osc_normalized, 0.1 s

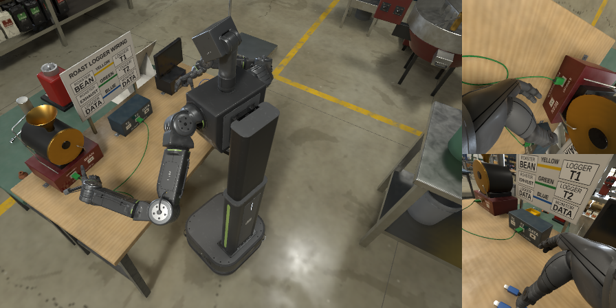R 475 -114 1022, -27 40 -87, 83 55 0, 81, tips 13 -11 103, 20 89 104, 5 90 105, -9 34 57, -18 33 51. L 344 531 1021, 96 -27 0, 0 0 100, 64, tips 13 -1 104, 20 -77 105, 5 -78 105, -8 -34 55, -18 -33 50. Base. Camera -563 630 2096, 41 -46 -79, -70 -71 5

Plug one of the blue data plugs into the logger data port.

[-0.001, -0.007, -0.068, 0.000, 0.000, 0.000, -0.60, 0.000, 0.022, 0.001, 0.000, -0.024, 0.002, 0.000, -0.022, 0.000, 0.000, 0.000, 0.000, 0.000, 0.000, 0.000, 0.000, 0.000, 0.000, 0.000, 0.000, 0.000, -0.58, 0.000, 0.000, 0.000, 0.000, 0.000, 0.000, 0.000, 0.000, 0.000, 0.000, 0.000, 0.000, 0.000, 0.000, 0.000, 0.000, 0.000, 0.000]
